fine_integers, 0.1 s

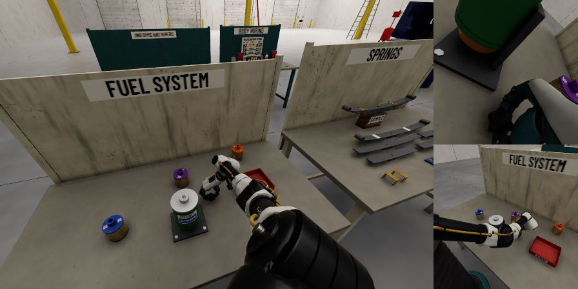R 412 -508 31, 0 0 -100, 71 71 0, 39, tips 13 17 124, 23 71 125, 6 71 125, -10 43 56, -22 41 51. Base. Camera 43 -75 806, 48 -64 -60, -80 -60 0
41239,-50839,3053,12059,29002,-13,3912,1333,1695,12444,2313,7140,12529,603,7073,12466,-1018,4310,5608,-2174,4145,5078,0,0,0

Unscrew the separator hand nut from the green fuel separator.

41184,-50839,2856,12082,29013,-37,4519,1333,1395,12444,2313,7640,12528,603,7573,12466,-1055,4265,5565,-2132,4142,5073,-1,-1,0
